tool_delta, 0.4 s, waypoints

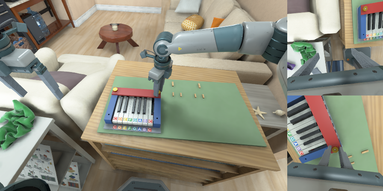R 75 503 443, 0 100 0, 58 0 81, 30. L -365 351 298, 0 100 0, 100 0 -9, 128. Base. Camera 587, 0 77 64, 100 0 0

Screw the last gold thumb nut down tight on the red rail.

R500501500500500538470 L500500500500500500500 B500500500
